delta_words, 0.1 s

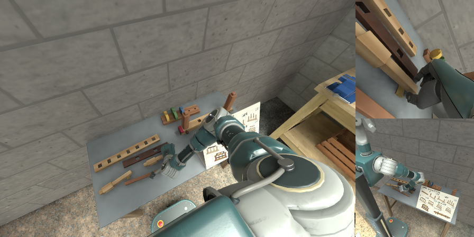R -49 844 316, 23 93 30, -45 -16 88, 11, tips 15 28 124, 15 64 126, 7 44 74, -10 41 66, -21 39 59. Base. Head -27 56. Camera 866, 0 83 56, 100 0 0

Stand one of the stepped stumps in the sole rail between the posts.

R right 0 close 7t500504500i501493500m500500500l500500500 B500500500
